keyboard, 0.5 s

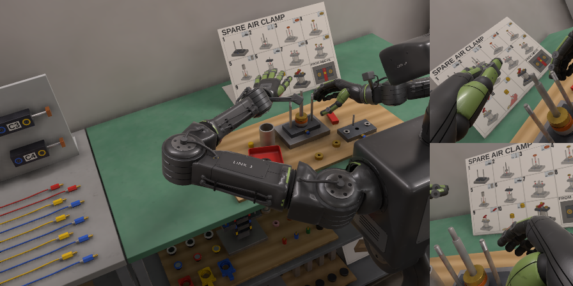R 235 793 1125, -83 56 -3, -16 -20 97, 61, tips 15 9 125, 21 85 125, 4 85 125, -13 85 122, -28 87 110. L 99 752 1092, 19 89 42, -17 45 -88, 29, tips 55 -104 75, 26 -142 100, 4 -153 102, -17 -145 97, -40 -123 85. Base. Camera 910, -8 63 77, 99 12 0

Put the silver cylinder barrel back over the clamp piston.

R> d54 f10 s19 i3 q4 l27 z9 little -1 3 -1 L> a24 f8 s10 k17 q22 j2
